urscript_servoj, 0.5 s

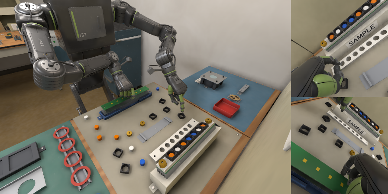R joints 65 11 -105 116 -156 96 -70, 348 37 50, 0 2 -100, 100 1 0, 22, tips 17 21 107, 17 72 108, 6 45 63, -10 43 56, -22 42 51. L joints 64 38 -79 93 37 -65 62, 569 162 84, 0 0 -100, -100 1 0, 0, tips 33 -78 95, 29 -110 121, 5 -40 64, -10 -38 59, -22 -37 54. Torso joints 467. Base. Camera 870 -289 520, -60 52 -61, 65 76 1
servoj([1.1386, 0.1990, -1.8402, 2.0299, -2.7261, 1.6685, -1.2190]) # right
rq_move(195) # right
set_thumb([0.017, 0.021, 0.107]) # right
set_index([0.017, 0.072, 0.108]) # right
set_middle([0.006, 0.045, 0.063]) # right
set_ring([-0.010, 0.043, 0.056]) # right
set_little([-0.022, 0.042, 0.051]) # right
servoj([1.1162, 0.6699, -1.3868, 1.6317, 0.6444, -1.1381, 1.0852]) # left
rq_move(255) # left
set_thumb([0.033, -0.078, 0.095]) # left
set_index([0.029, -0.110, 0.121]) # left
set_middle([0.005, -0.040, 0.064]) # left
set_ring([-0.010, -0.038, 0.059]) # left
set_little([-0.022, -0.037, 0.054]) # left
set_torso([0.467])
set_base([0.000, 0.000, 0.0000])

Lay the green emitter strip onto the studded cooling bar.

servoj([1.1297, 0.2026, -1.8530, 2.0195, -2.7403, 1.6550, -1.2148]) # right
rq_move(237) # right
set_thumb([0.017, 0.030, 0.104]) # right
set_index([0.018, 0.064, 0.105]) # right
set_ring([-0.010, 0.042, 0.056]) # right
set_thumb([0.033, -0.079, 0.095]) # left
set_ring([-0.010, -0.038, 0.058]) # left
set_base([0.000, 0.000, 0.0003])
